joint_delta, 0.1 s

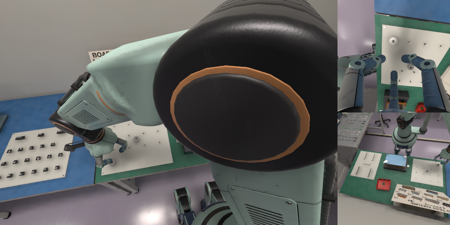R joints -54 20 106 -12 49 84, 264 371 112, -1 -2 -100, 92 -39 0, 42, tips 0 -29 146, 25 14 146, -25 15 146. Torso joints 165. Base. Head -10 56. Camera 50 198 643, 55 -10 -83, -17 -98 0

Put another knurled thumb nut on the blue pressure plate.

R488563481498451366501t500500500i500500500m500500500 B500500500
